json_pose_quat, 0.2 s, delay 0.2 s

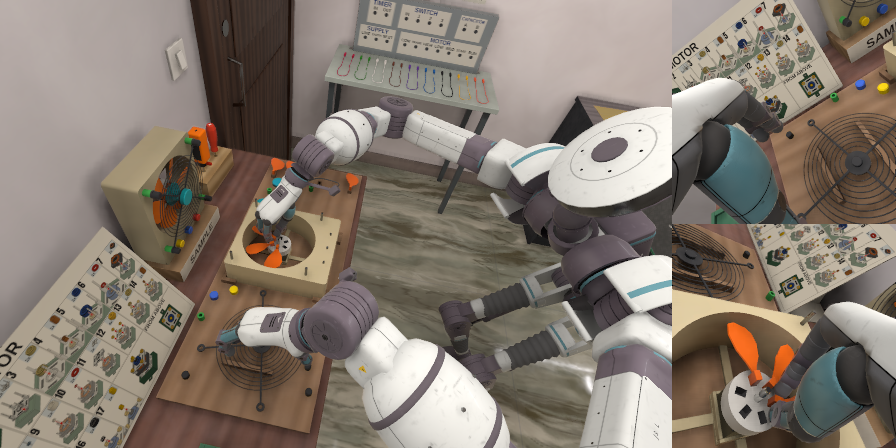R 837 -207 911, 11 -2 -99, 85 53 8, 0, tips 21 43 153, 25 70 156, 9 55 78. L 863 164 1018, 0 0 -100, -94 34 0, 119, tips 22 14 152, 30 -130 154, 6 -130 154. Base. Camera 860 443 1697, -20 -64 -74, -98 17 11
{"right": {"position": [0.837, -0.207, 0.911], "rotation": [0.052, 0.486, 0.872, 0.015], "gripper": 0.000, "thumb": [0.021, 0.043, 0.153], "index": [0.025, 0.070, 0.156], "middle": [0.009, 0.055, 0.078]}, "left": {"position": [0.863, 0.164, 1.018], "rotation": [0.002, -0.572, 0.820, 0.000], "gripper": 0.119, "thumb": [0.022, 0.014, 0.152], "index": [0.030, -0.130, 0.154], "middle": [0.006, -0.130, 0.154]}, "base": [0.000, 0.000, 0.000]}

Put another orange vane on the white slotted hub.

{"right": {"gripper": 0.010, "thumb": [0.022, 0.036, 0.153], "index": [0.024, 0.077, 0.155], "middle": [0.009, 0.054, 0.087]}, "left": {"position": [0.863, 0.164, 1.017]}}
